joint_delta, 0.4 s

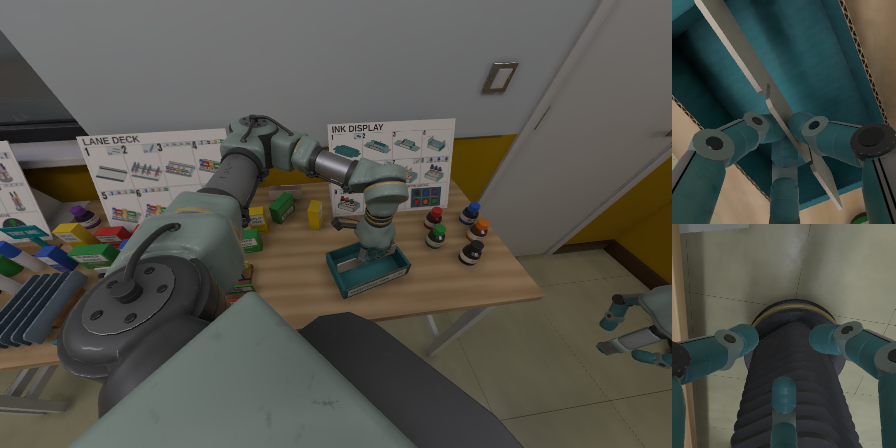R joints 98 49 -96 106 -119 107 -3, 483 -253 989, 0 0 -100, -90 -44 0, 40, tips 0 -28 147, 24 14 146, -24 14 147. L joints 87 46 -97 124 -130 103 108, 409 201 911, 2 3 -100, 47 88 4, 0, tips 0 12 146, 5 -2 147, -5 -2 146. Torso joints 375. Base. Head 39 47. Camera 88 50 1409, 52 43 -73, 64 -77 0

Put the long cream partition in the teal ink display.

R500500500500500500500501t500500500i500500500m500500500 L466497489490471476510502t500489494i483509488m517509489 B500500500 E499500
